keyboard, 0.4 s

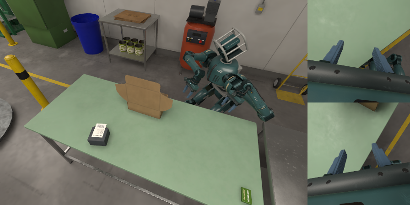R 293 888 916, -35 93 -12, -33 0 95, 61. L 562 846 740, -35 93 -13, -33 1 95, 70. Base. Camera 1857, 2 74 68, 100 -2 0

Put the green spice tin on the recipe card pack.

B -25 49 -3.8
